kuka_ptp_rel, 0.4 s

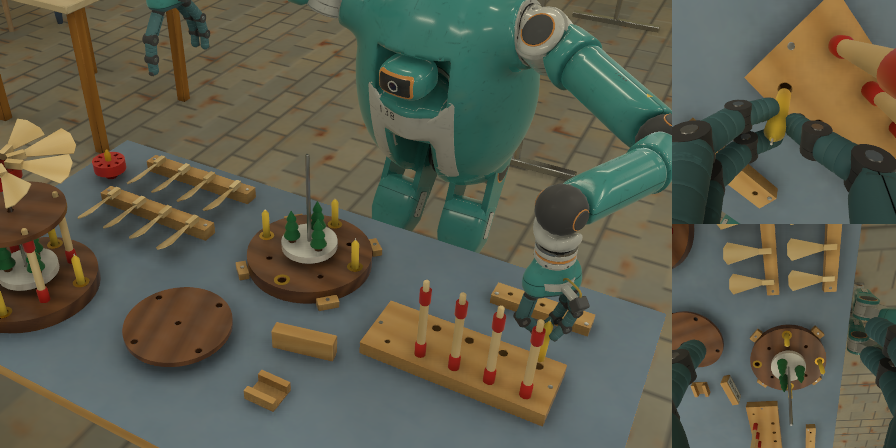R joints 115 82 -67 92 -68 109 39, 470 -311 1140, -1 4 -100, -100 -5 0, 115, tips 0 -67 146, 12 65 146, -12 65 147. L joints 62 73 -37 83 -101 97 -22, 511 440 869, -5 4 -100, 74 -67 -7, 1, tips 0 8 144, 12 -11 146, -12 -8 145. Torso joints 440. Base. Camera 1420 624 1709, -68 -43 -59, -53 85 0

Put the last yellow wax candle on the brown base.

R: GRIP(115.6)
L: PTP_REL {A1 0.22, A2 -0.02, A3 -0.01, A4 0.40, A5 0.05, A6 0.26, A7 -0.03}
L: GRIP(0.0)
L: SET_thumb({thumb_x 0.0, thumb_y 2.9, thumb_z 1.7})
L: SET_index({index_x 0.0, index_y -4.6, index_z 2.1})
L: SET_middle({middle_x 0.0, middle_y -2.9, middle_z 1.1})
